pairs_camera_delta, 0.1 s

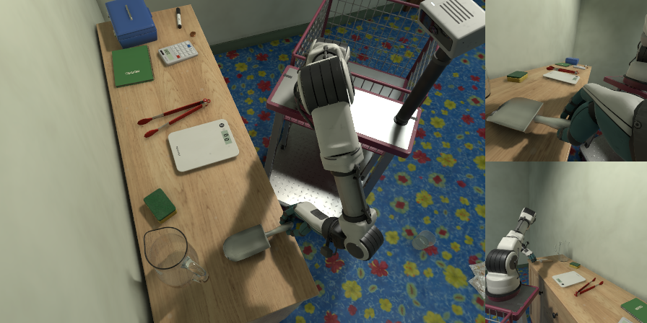R 129 187 961, -50 46 74, -39 -88 28, 16, tips 15 28 124, 21 60 126, 4 59 125, -12 54 122. Camera 972, 0 -52 -86

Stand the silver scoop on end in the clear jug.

position x=-12 y=-20 z=-18 rotation rx=+3.5 ry=+4.7 rz=-6.9 grip=-15 thumb thumb_x=+1 thumb_y=+15 thumb_z=-4 index index_x=-1 index_y=-10 index_z=-3 middle middle_x=+0 middle_y=-4 middle_z=-2 ring ring_x=+0 ring_y=+0 ring_z=+0
